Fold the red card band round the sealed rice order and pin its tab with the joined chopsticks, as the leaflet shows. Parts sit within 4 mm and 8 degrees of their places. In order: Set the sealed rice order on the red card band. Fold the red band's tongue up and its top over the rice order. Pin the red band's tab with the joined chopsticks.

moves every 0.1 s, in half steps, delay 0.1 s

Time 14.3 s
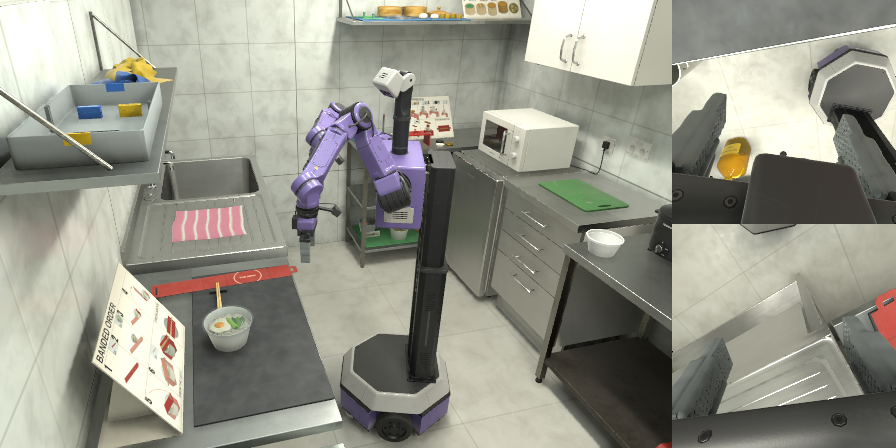C527 R482689690500600500492500400094e498632773 L479693576500600500508500600094e515603644

hold
B500500502
B500500506
B500500512
B500500519
B500500526
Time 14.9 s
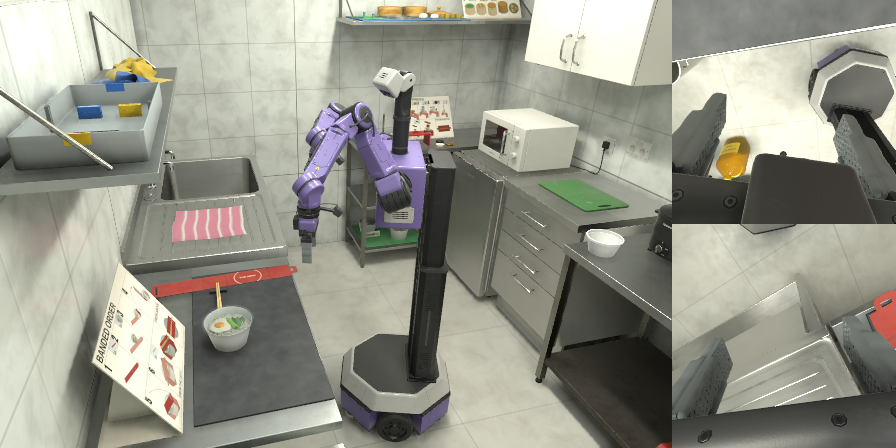C527 R482689689500600500494500400094e496632771 L481693575500600500506500600094e517603642

L501500499 B500500533
B500500538
R501500499 L501500499 B500500544
B500500549
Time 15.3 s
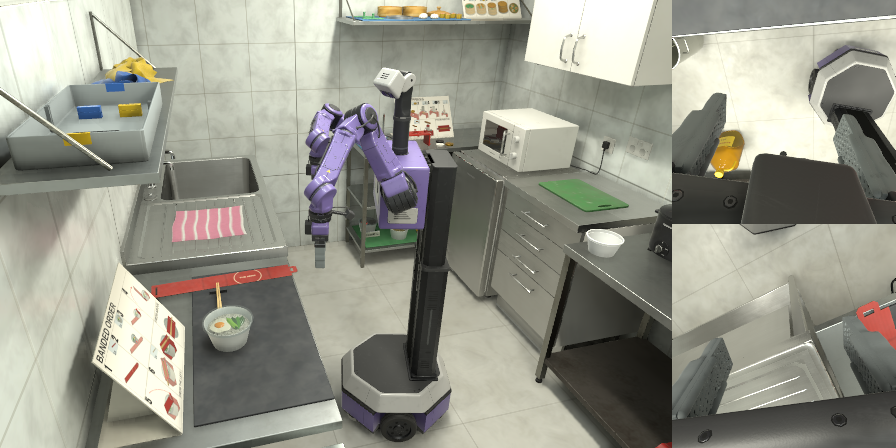C527 R483689681500600500502500400094e490632765 L491693568500600500498500600094e520603638

L501500499 B500500555
B500500560
L503500500 B500500565
R501500499 L503500500 B500500570
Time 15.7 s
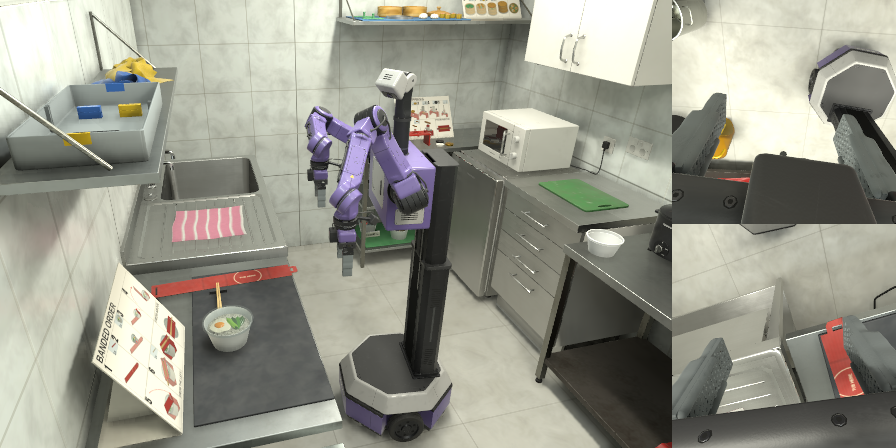C527 R485689668500600500517500401094e480632752 L510693557500600500483500599094e529603631

B500500574
B500500578
B500500581
L503500500 B500500584
